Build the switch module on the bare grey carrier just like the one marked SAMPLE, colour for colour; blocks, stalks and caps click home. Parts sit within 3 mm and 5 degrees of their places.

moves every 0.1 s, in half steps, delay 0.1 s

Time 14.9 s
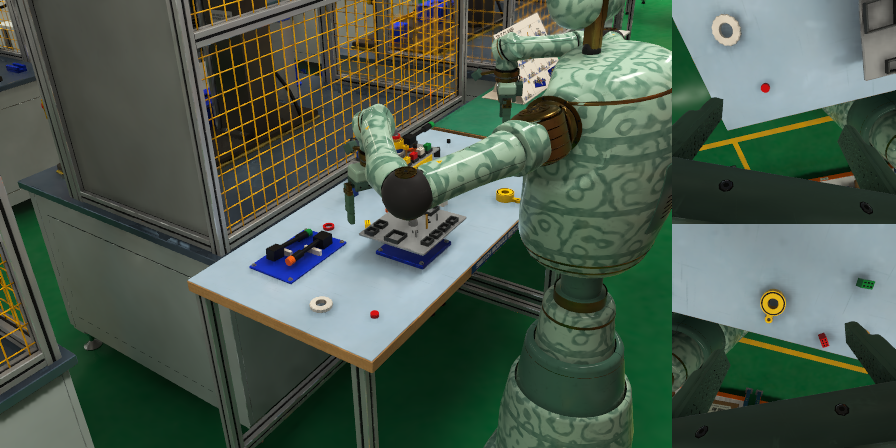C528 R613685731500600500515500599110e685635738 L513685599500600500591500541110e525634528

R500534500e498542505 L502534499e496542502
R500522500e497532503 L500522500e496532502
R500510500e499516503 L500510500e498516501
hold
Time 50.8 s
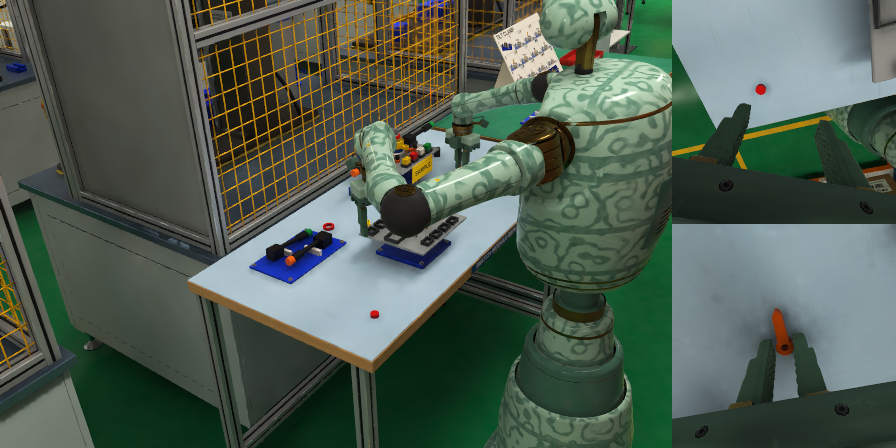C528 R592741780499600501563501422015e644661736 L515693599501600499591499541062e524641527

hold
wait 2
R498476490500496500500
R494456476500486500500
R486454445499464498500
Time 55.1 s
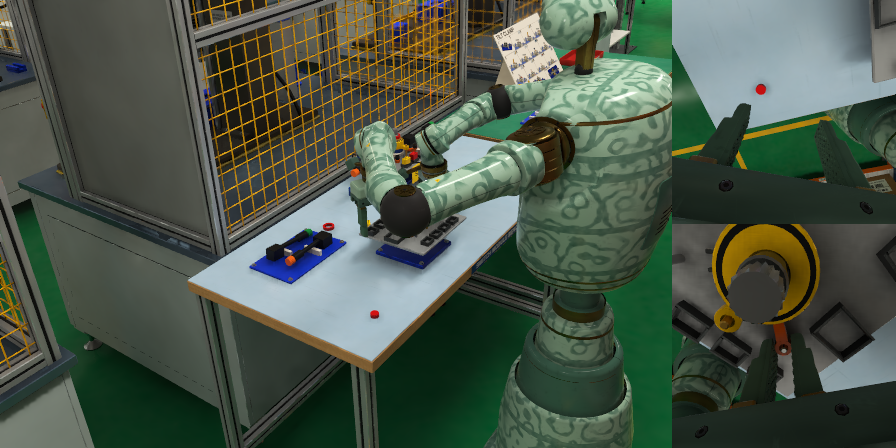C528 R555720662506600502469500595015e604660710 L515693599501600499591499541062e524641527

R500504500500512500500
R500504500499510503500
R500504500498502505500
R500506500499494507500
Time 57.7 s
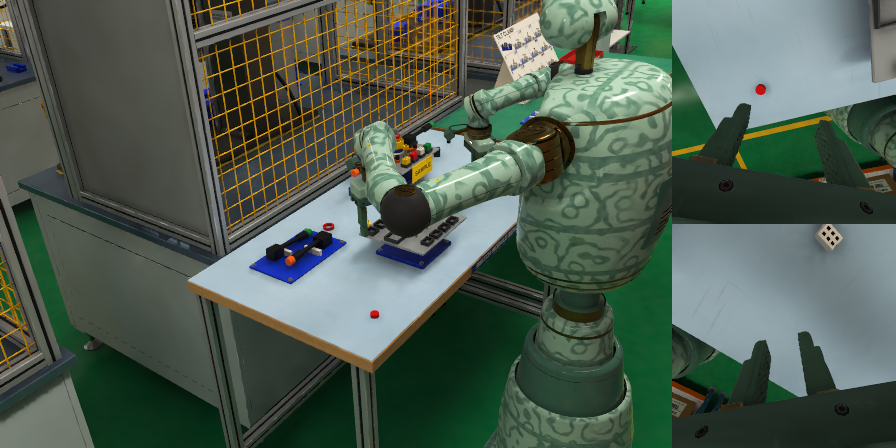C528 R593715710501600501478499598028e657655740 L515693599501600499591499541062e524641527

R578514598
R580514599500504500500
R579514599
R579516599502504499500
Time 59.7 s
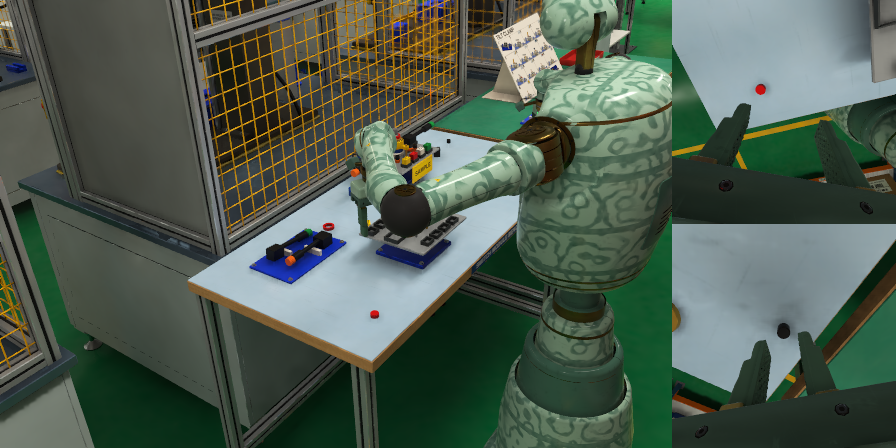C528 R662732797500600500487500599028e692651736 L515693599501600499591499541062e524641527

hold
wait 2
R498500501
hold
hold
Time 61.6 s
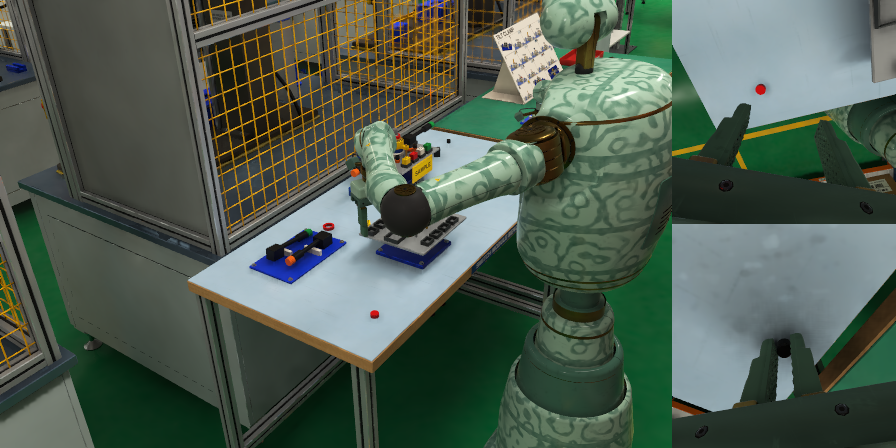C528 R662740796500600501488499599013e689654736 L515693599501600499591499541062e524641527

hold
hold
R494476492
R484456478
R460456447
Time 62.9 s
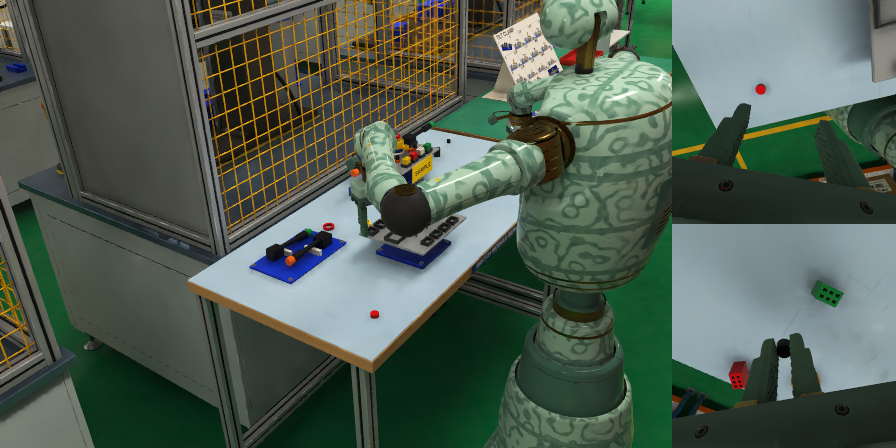C528 R630727756500600503488497599013e696647735 L515693599501600499591499541062e524641527

R417482396e441518518
R417480396
R418480398
R418482398
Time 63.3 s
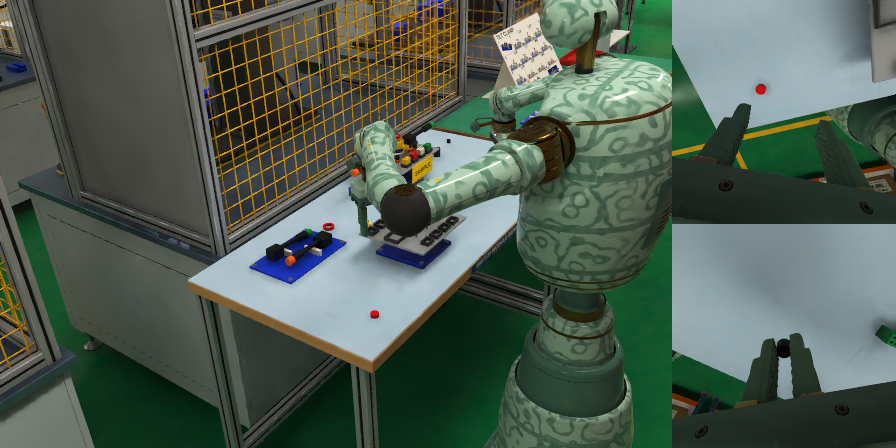C528 R612723734500600502488498599013e684651738 L515693599501600499591499541062e524641527

R420482397498500501500
R420480397
R418480398
R418480398
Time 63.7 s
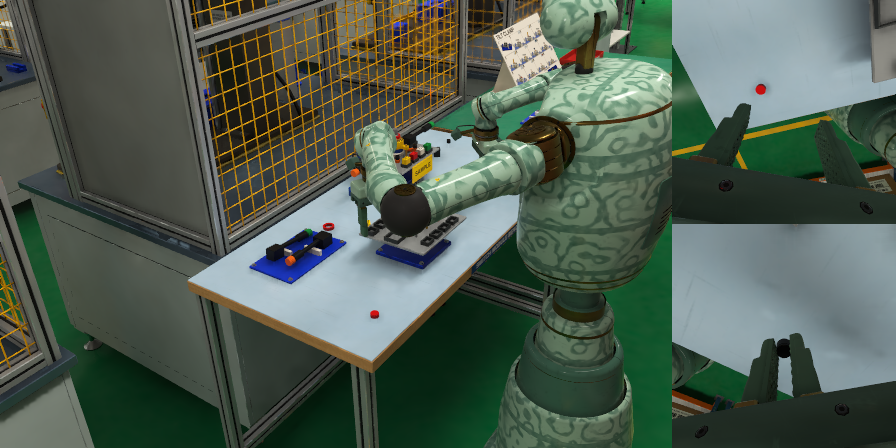C528 R594719712499600502488498599013e663656740 L515693599501600499591499541062e524641527

R420480397
R421480399498500501500
R421480399
R420480397
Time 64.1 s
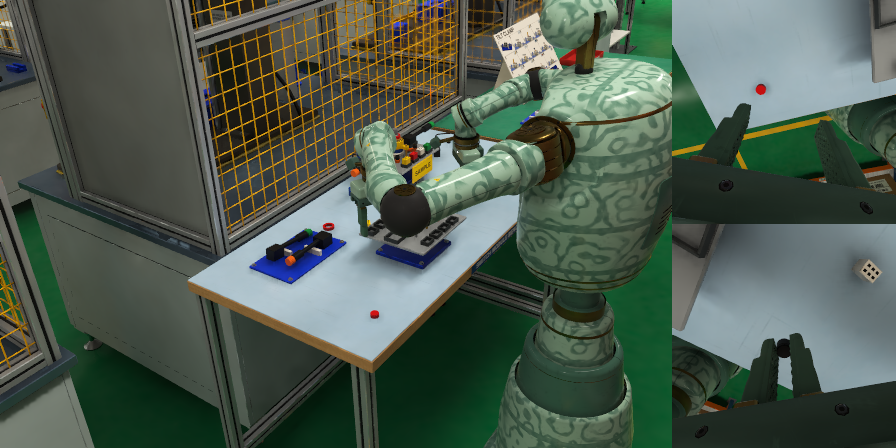C528 R576715690500600501488498599013e636657735 L515693599501600499591499541062e524641527

R421480399
R426482407
R436488420
R454500443e450508449
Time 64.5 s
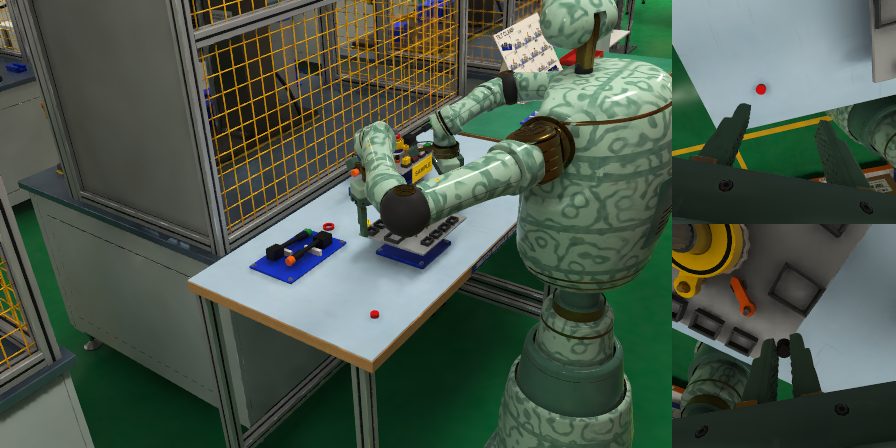C528 R560711668500600501488499599013e613654721 L514693599501600499591499541062e524641527

R473512466
R488512486
hold
hold
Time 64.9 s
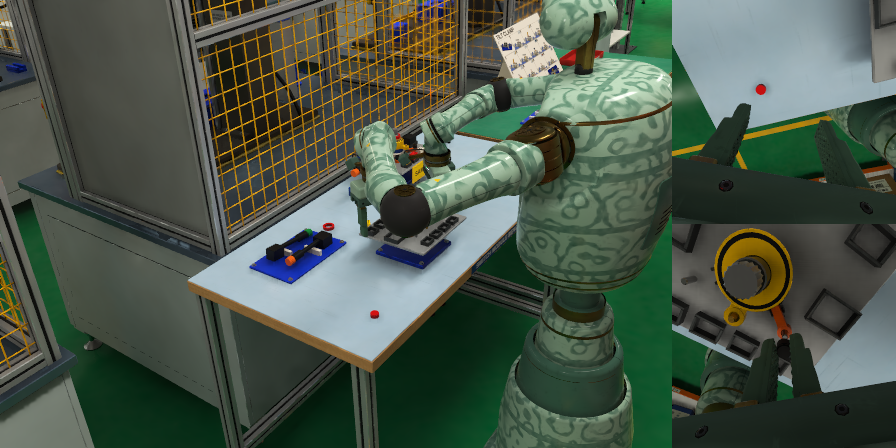C528 R554713662499600501488499599013e605655713 L515693599501600499591499541062e524641527

hold
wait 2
R503500501
hold
hold
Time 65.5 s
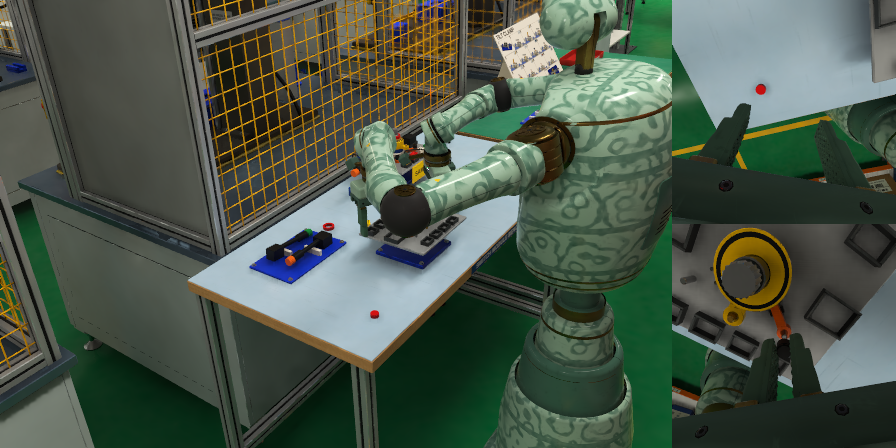C528 R555713662499600501488499599013e606655713 L515693599501600499591499541062e524641527

hold
R500508500
R500514500501500502500
R500516500
R500512500
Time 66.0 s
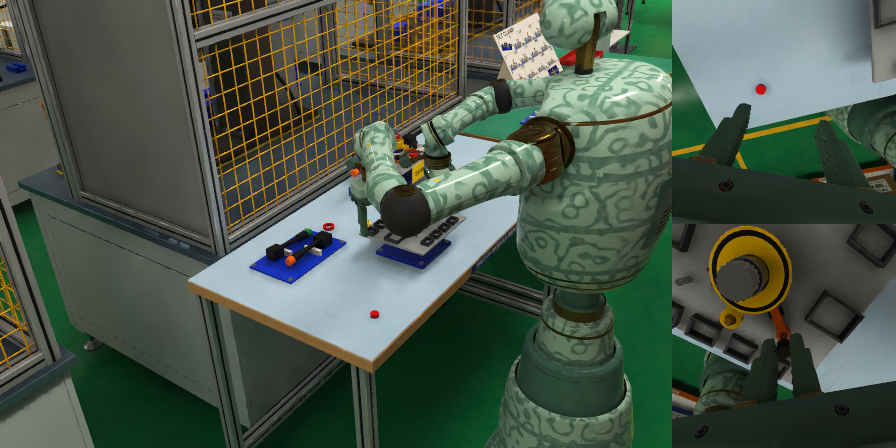C528 R555715662499600501488499599013e606657713 L515693599501600499591499541062e524641527

R500514500
R502516499
hold
hold
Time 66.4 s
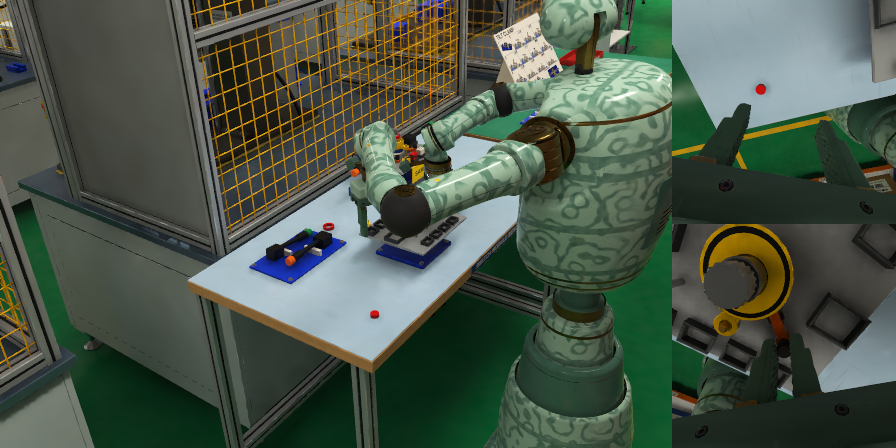C528 R555718662498600501488499599013e606659713 L515693599501600499591499541062e524641527

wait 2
R502510499
R502520499
R502516499
R503516501
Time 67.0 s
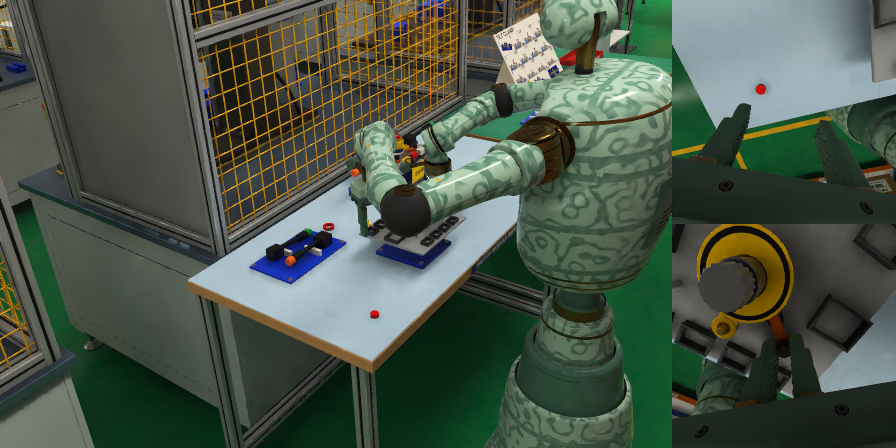C528 R554719662498600501488499599013e606660712 L515693599501600499591499541062e524641527

hold
hold
R503506501
R503498501
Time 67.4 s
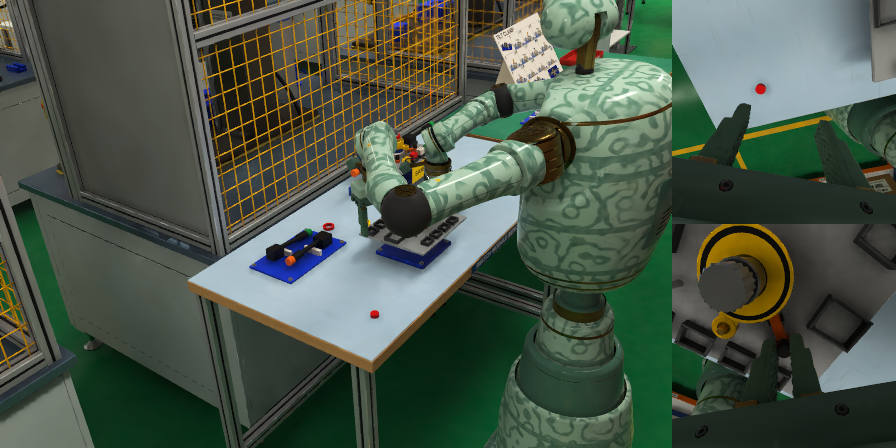C528 R554719662498600501488499599013e607660712 L515693598501600499591499541062e524641527

R503496501
hold
hold
R503496501500500500515
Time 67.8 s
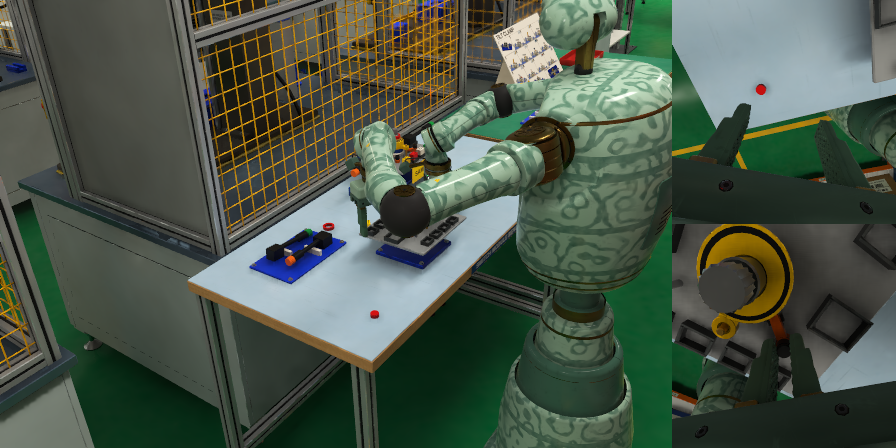C528 R554719662498600501488499599013e606660713 L514693599501600499591499541062e524641527

hold
R502496499
hold
hold
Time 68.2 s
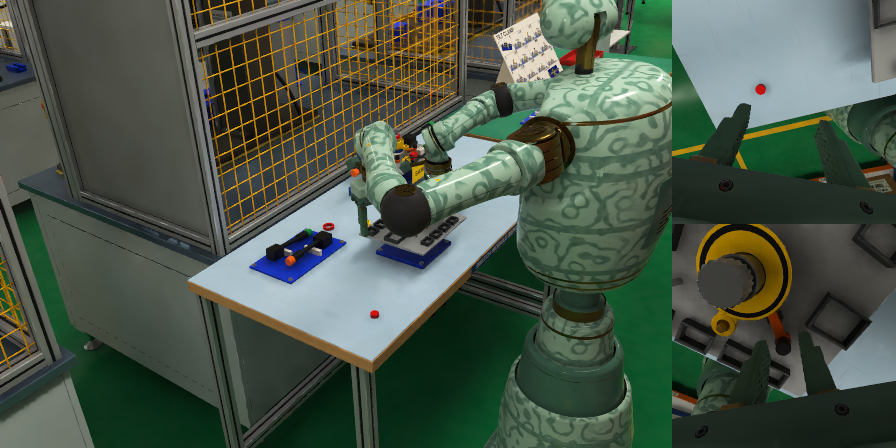C528 R555718662498600501488499599028e607659713 L515693599501600499591499541062e524641527

hold
hold
R500472500
R505446507
R526450537
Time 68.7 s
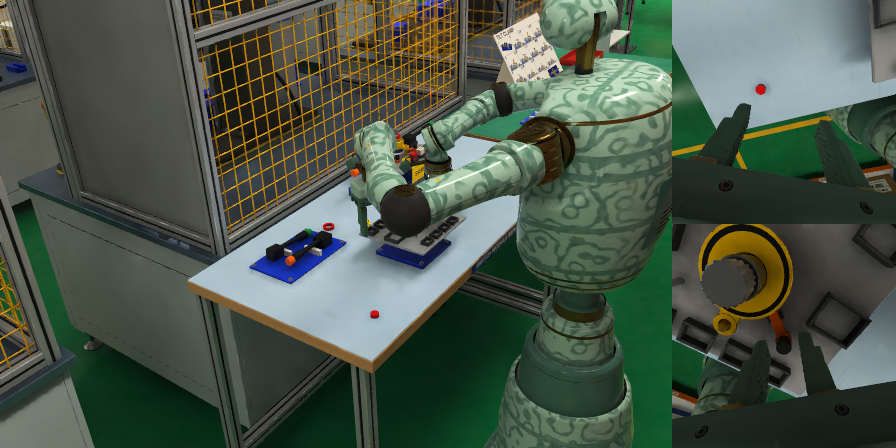C528 R555716662498600501488499599028e606658713 L515693599501600499591499541062e524641527

R552472572499500498528e559486562
R568498595e585504573
R575516605e601514570
R575524607e609516563
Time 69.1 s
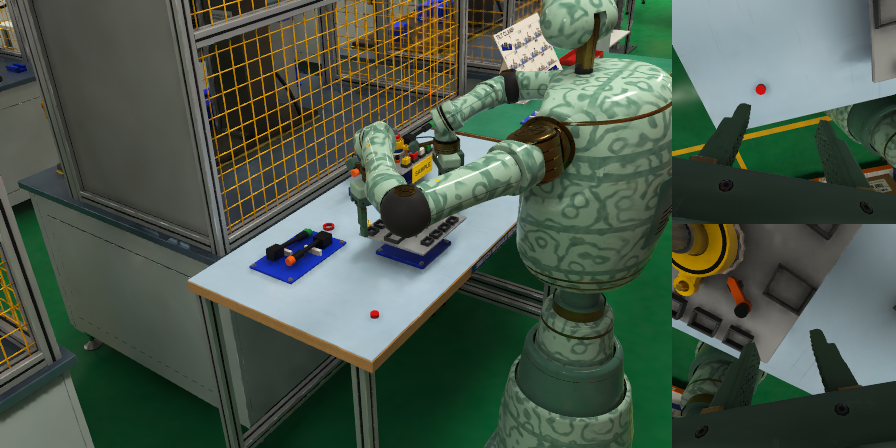C528 R562709672498600501488499599049e617654725 L515693599501600499591499541062e524641527

R577526606e613514552
R577524606e615510543
R578524608
R578526608
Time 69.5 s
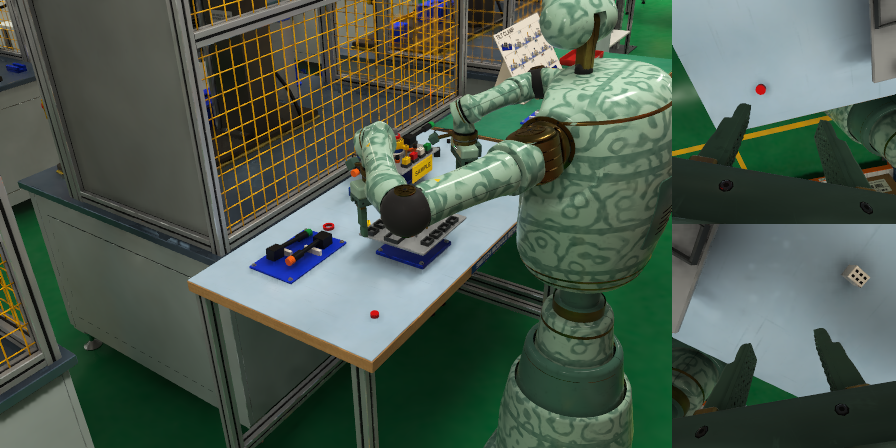C528 R579714698498600501488499599056e642656737 L515693599501600499591499541062e524641527

R575524607
R575524605
R575524605502500499500
R575524607
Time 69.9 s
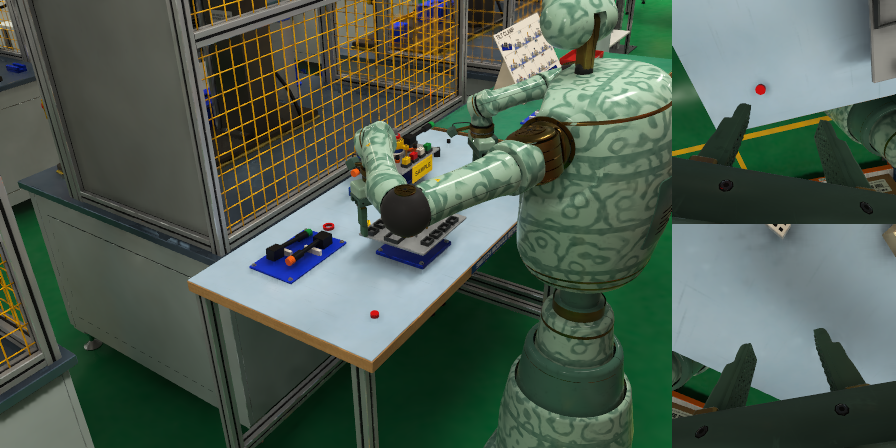C528 R596720722499600501488499599056e666656740 L515693599501600499591499541062e524641527

R575522607
R573522606
R575524605
R575522605
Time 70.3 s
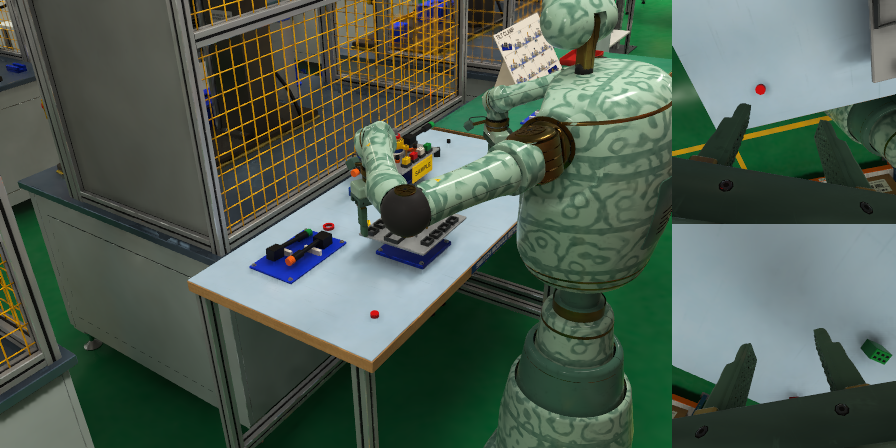C528 R612725745499600501488499599056e682653739 L515693599501600499591499541062e524641527

R575522605502500499500
R568520600
R560518586
R544514564
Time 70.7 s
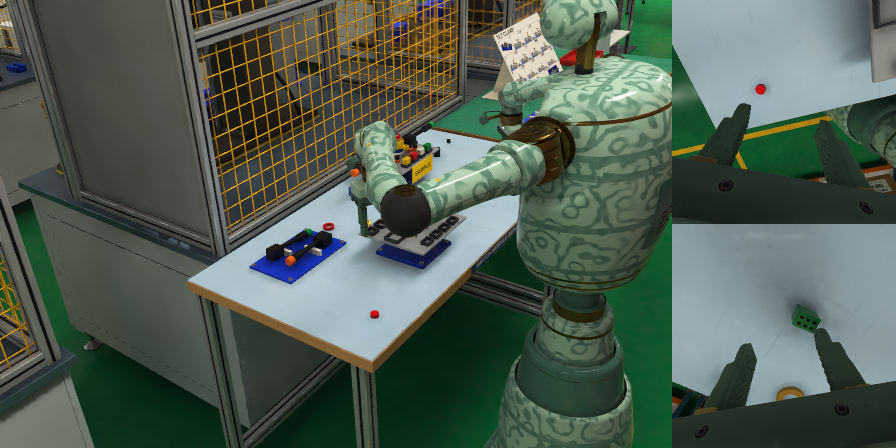C528 R628730768500600501488499599056e689651737 L515693599501600499591499541062e524641527

R531510543
R516504522
R505500507
hold
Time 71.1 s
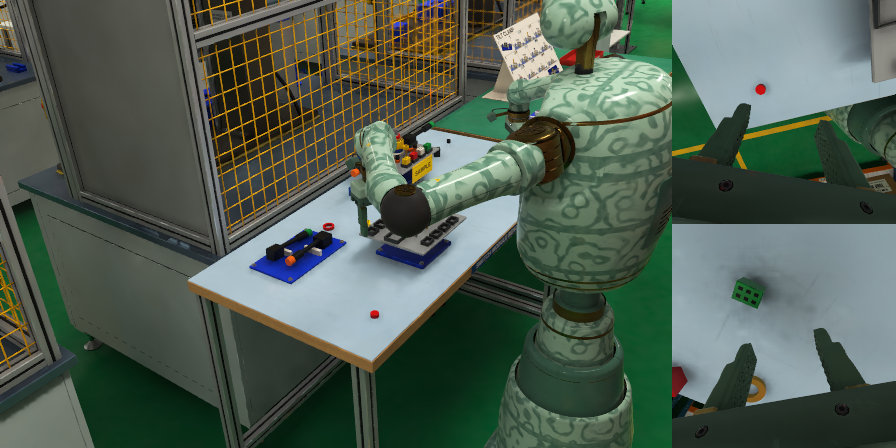C528 R635732778500600501488499599056e690652737 L515693599501600499591499541062e524641527

hold
hold
hold
R499498498
hold
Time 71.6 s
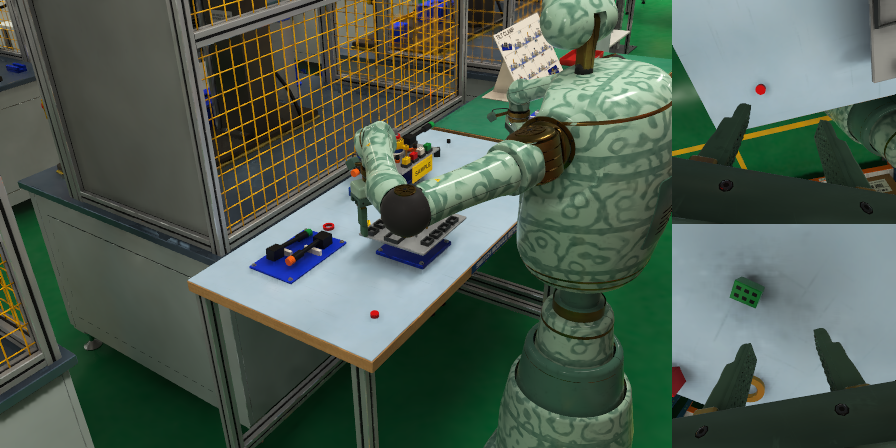C528 R635732778500600501488499599056e690652737 L515693599501600499591499541062e524641527

hold
R500500500
hold
B500500499
B503506490
B509517473
B515527456
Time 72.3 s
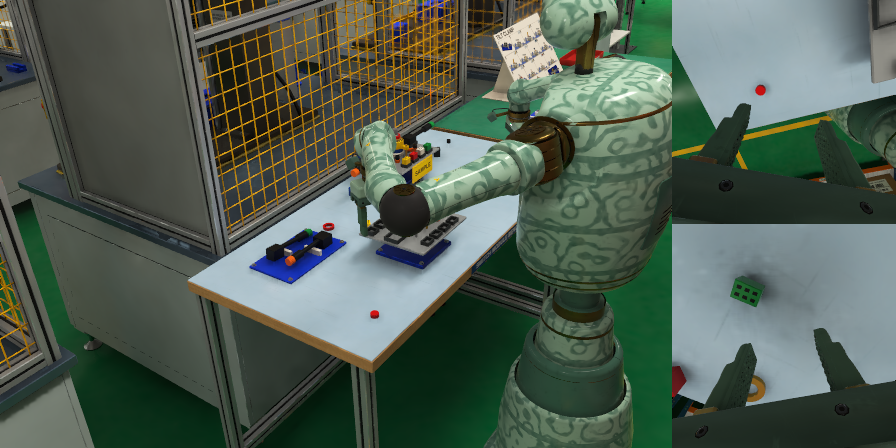C528 R637732777500600501489499599056e690652736 L514693600501600499592499540062e522641528

B519533445
B520535441
B519533443
B515528453
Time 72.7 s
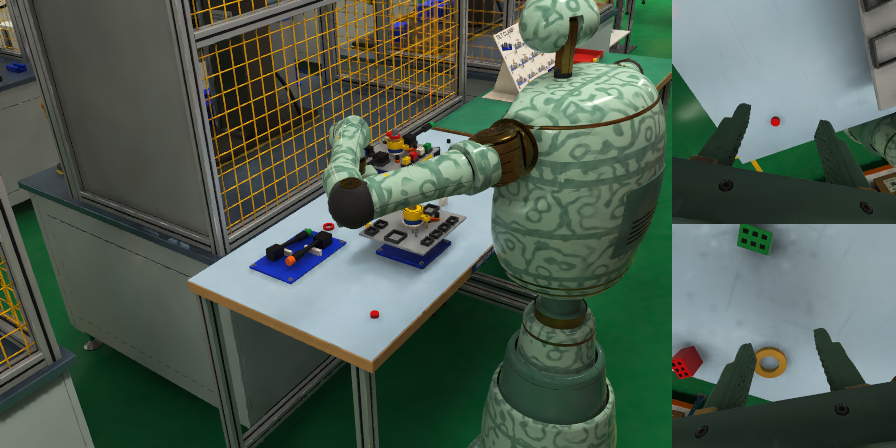C528 R646732771500600501502499600056e695652721 L501693611501600499596499528062e497641541

B510519470
hold
hold
hold
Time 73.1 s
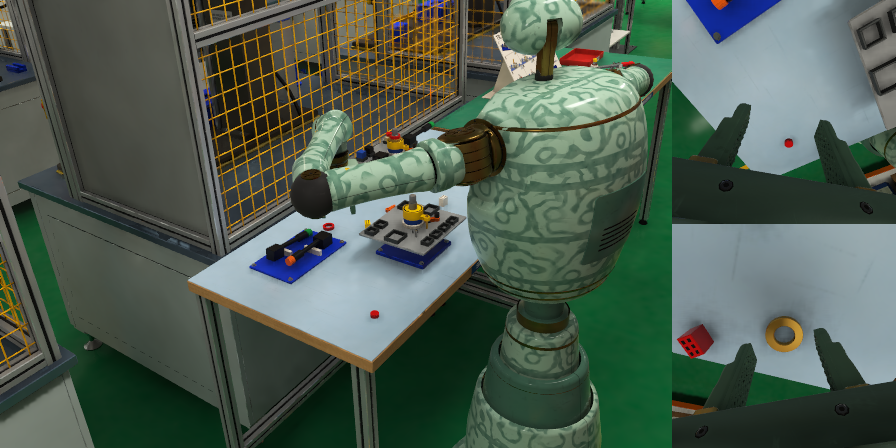C528 R654732764500600501514499599056e697652711 L491693622501600499599499517062e483641551

hold
hold
R501510497
R507524495
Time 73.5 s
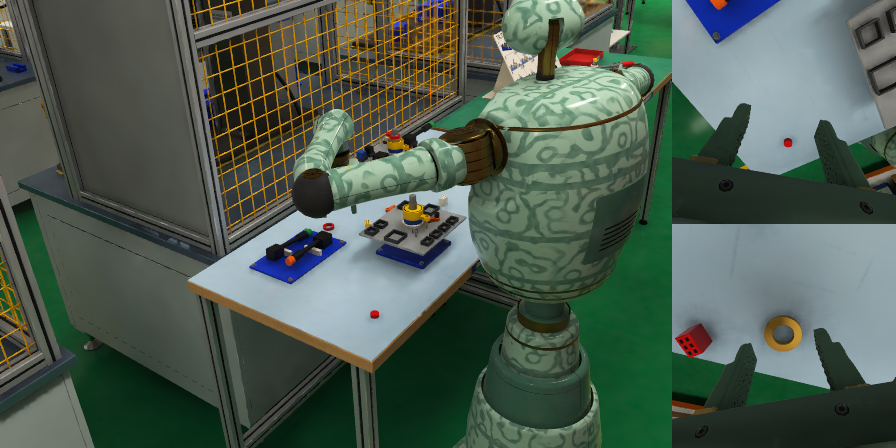C528 R654732765500600501514499599056e696652711 L492693622501600499599499517062e483641551

R505536496
R501538497
R497526499
R500514500
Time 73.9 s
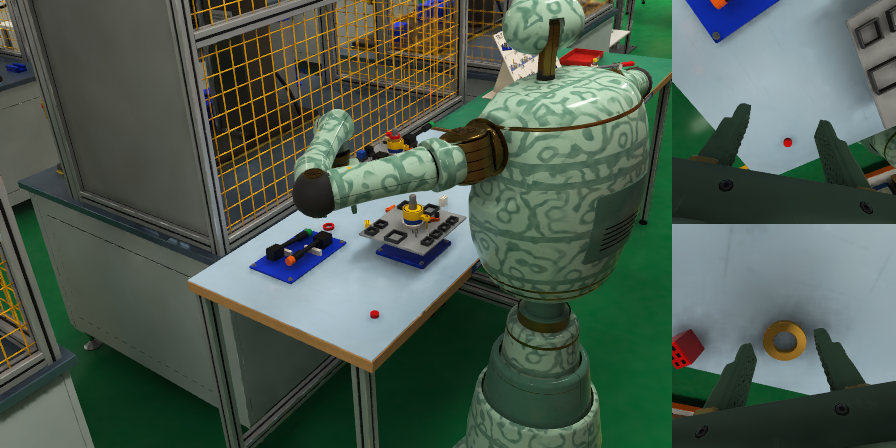C528 R655739764500600501514499599056e695654711 L492693622501600499599499517062e483641550

R500504500500500500500
hold
hold
R500498500500500500460
R502498499500500500460
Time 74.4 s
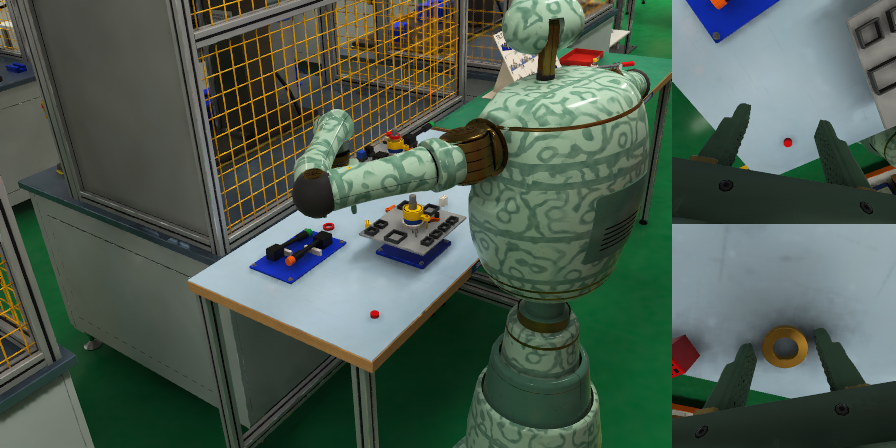C528 R655741764500600501514499599056e694655711 L492693622501600499599499517062e483641550

R502500499500500500460
R500500500500500500490
R500500500500500500490
R500500500500500500490
hold
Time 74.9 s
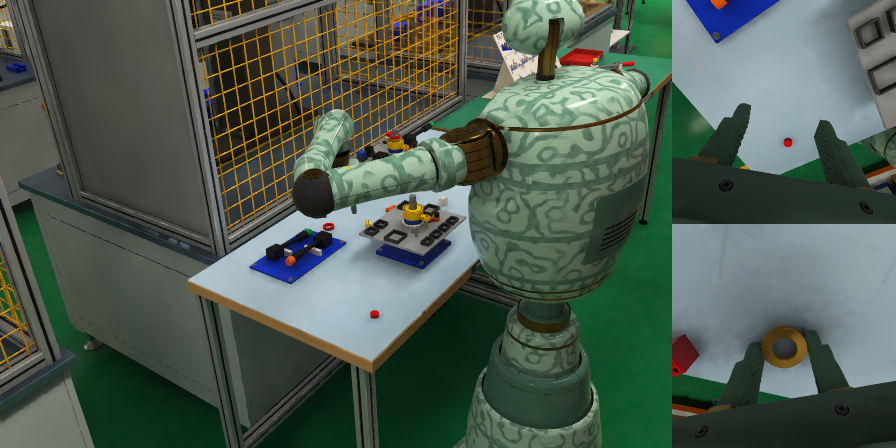C528 R655741764500600501514499599040e694655711 L492693622501600499599499517062e483641550

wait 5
R501500497
hold
R502500499
hold
hold
R492476492
R481454482
R451448455
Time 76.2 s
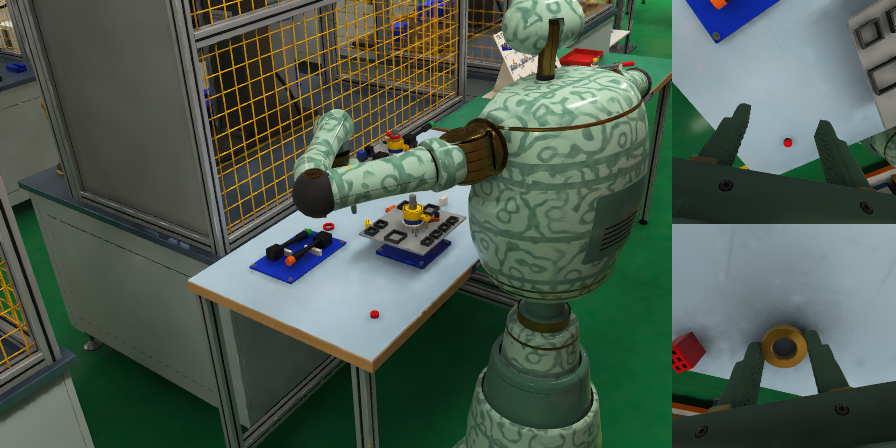C528 R654739763500600501514499599040e695654711 L492693622501600499599499517062e483641550

R422454428
R409460417
R405464412
R404466410
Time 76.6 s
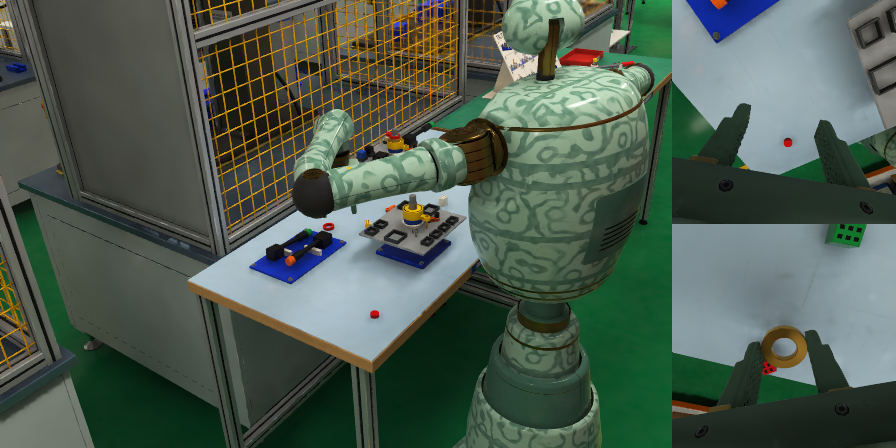C528 R638728748501600502514498599040e697651711 L492693622501600499599499517062e483641550

R402466411
R402464411
R402464411e435508532
R404466410
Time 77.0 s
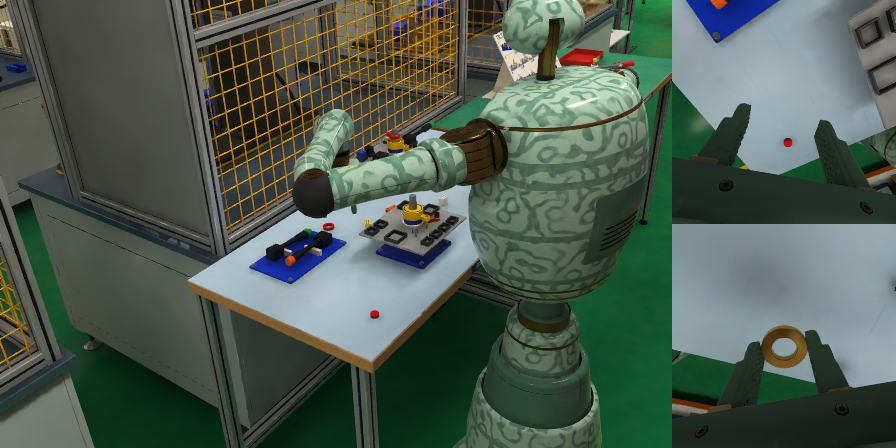C528 R617721729500600502514498599040e688654715 L492693622501600499599499517062e483641551

R404464410498500501500
R405464412
R405464412
R405466412
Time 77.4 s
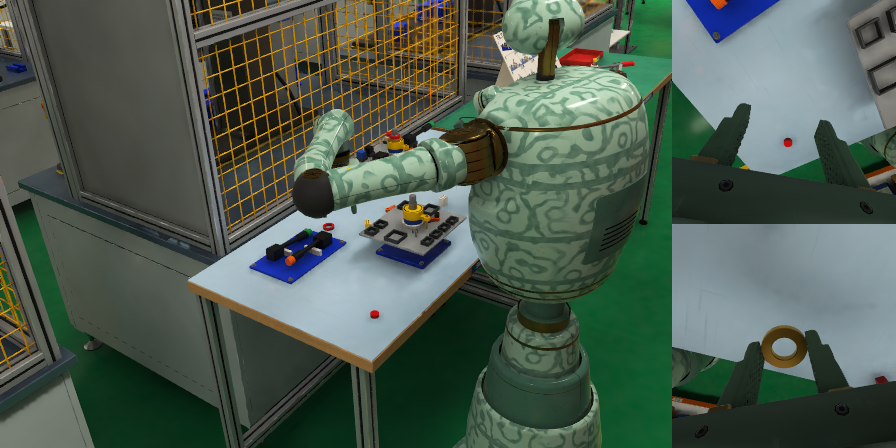C528 R596713710500600501514499599040e670655722 L492693622501600499599499517062e483641551

R405466412
R405464412
R405464412
R405464412e374480473
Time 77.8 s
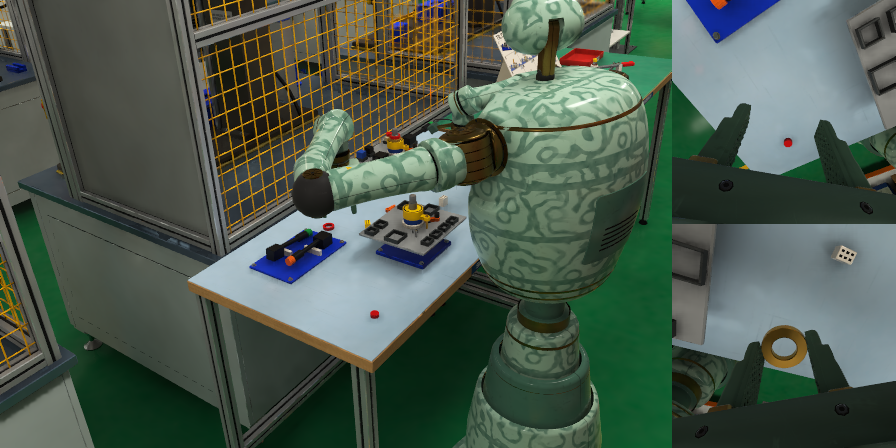C528 R575706691500600501514499599040e643652724 L492693622501600499599499517062e483641551

R405464414
R405464414
R405466414
R412468420e402478437
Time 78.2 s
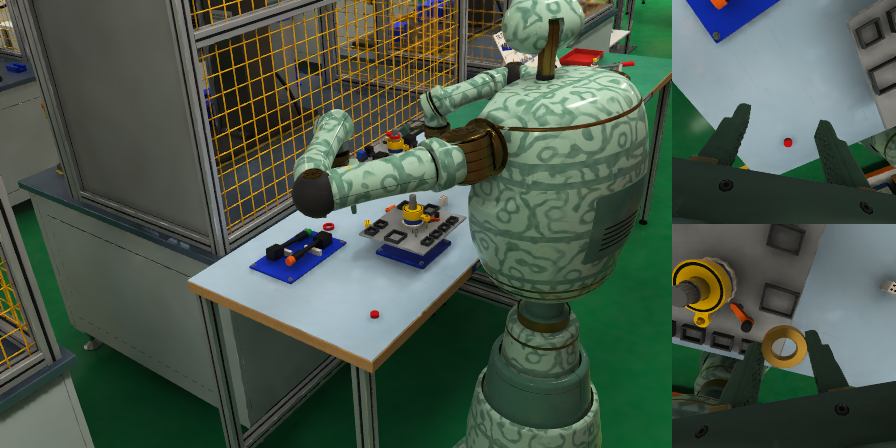C528 R557699675500600501514499599040e616646716 L492693622501600499599499517062e483641551

R423474430e420488438
R446492449
R468506470
R485508489
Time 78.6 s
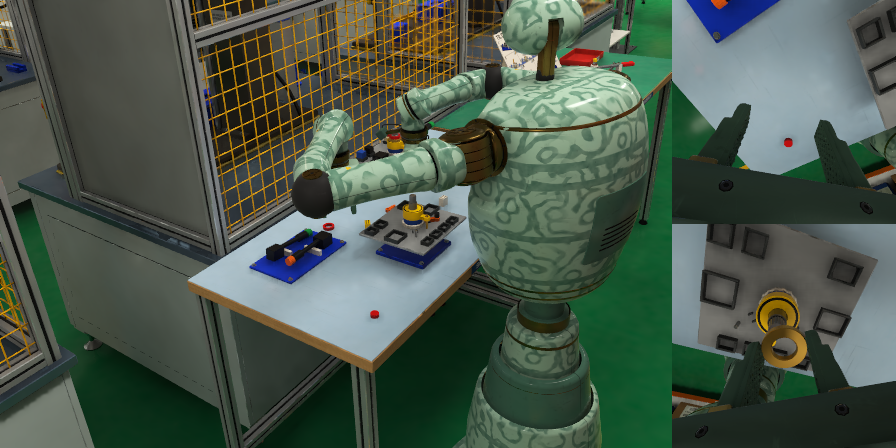C528 R540695659500600501514499599040e598642703 L492693622501600499599499517062e483641551

hold
hold
hold
hold
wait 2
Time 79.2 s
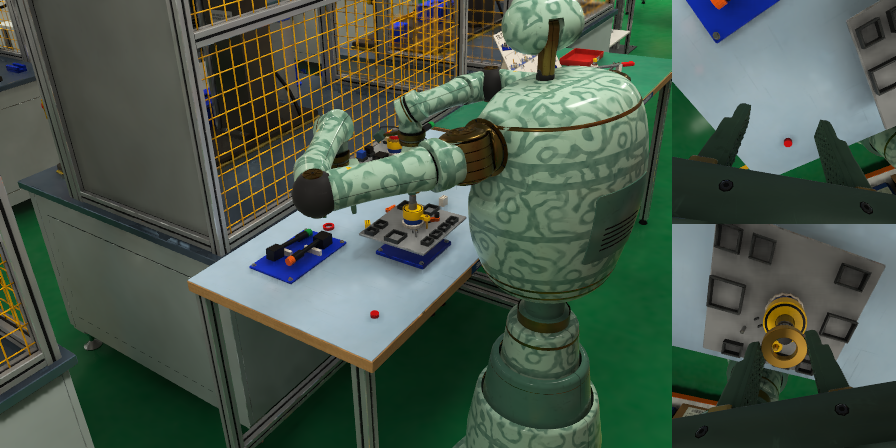C528 R538696658499600500514500599040e596643701 L492693622501600499599499517062e483641550

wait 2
R499506503
R499516503
R498526501
R500532500
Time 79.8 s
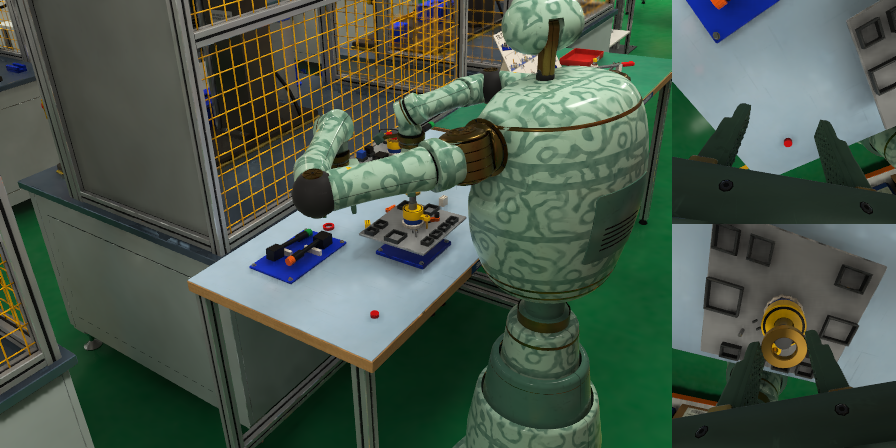C528 R538698659500600500514500599040e597645701 L492693622501600499599499517062e483641550

R502528499
R502518499
R500512500
R500512500
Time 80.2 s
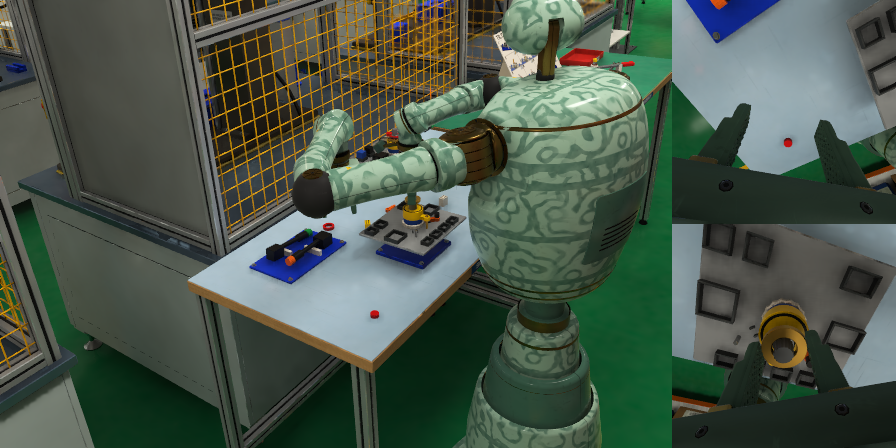C528 R538704658500600500514500599040e597649701 L492693622501600499599499517062e483641550

R500516500
R500520500
R500518500
R500512500
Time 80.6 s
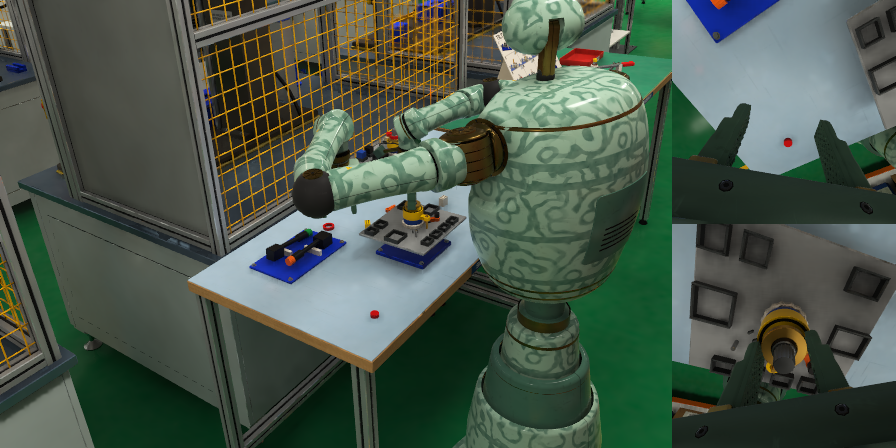C528 R538707658500600500514500599040e597651700 L492693622501600499599499517062e483641550

R500506500
hold
hold
R500500500500500500516
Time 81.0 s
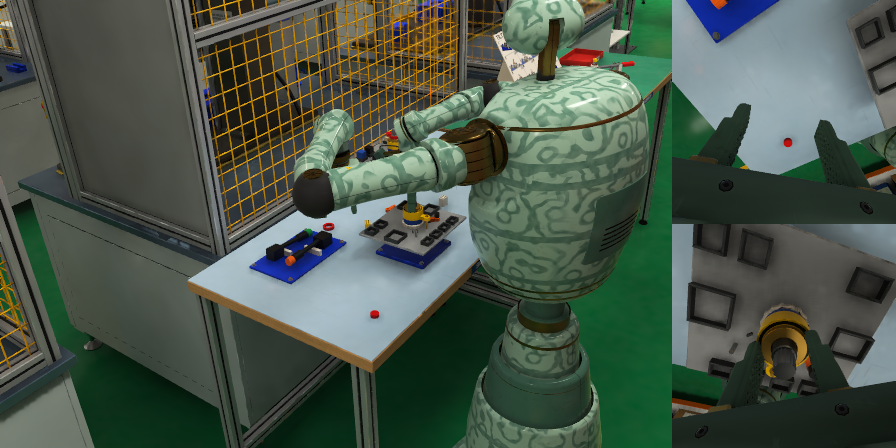C528 R538709658500600500514500599040e597652700 L492693622501600499599499517062e483641550

hold
R502500499
hold
hold
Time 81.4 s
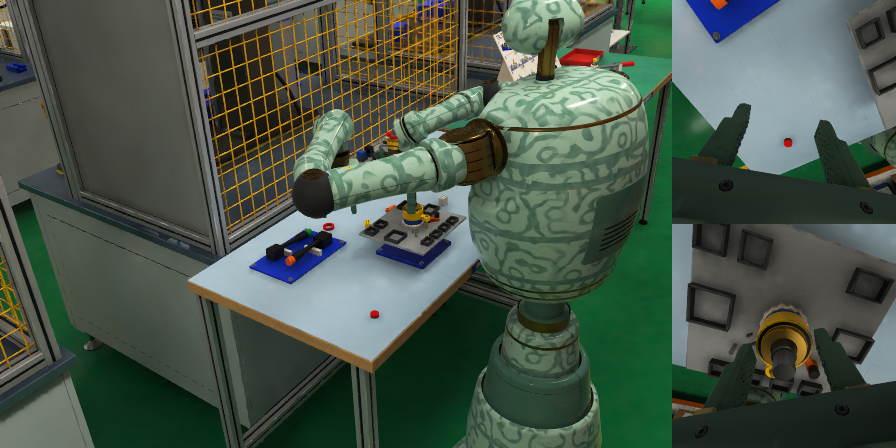C528 R538709658500600501514500599056e597652700 L492693622501600499599499517062e483641550

hold
R500476500
R501448502
R506426510502502499500e500452511
R515424524501508497500
